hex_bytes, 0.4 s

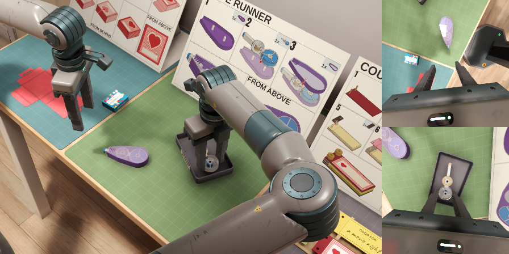R 66 971 729, -1 100 0, 87 1 50, 43. L -242 886 801, 1 100 0, -20 0 -98, 64. Base. Camera 999, 1 76 65, 100 -2 0

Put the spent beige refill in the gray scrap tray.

7FF80081B800800800B1C800800800800800800807800800800
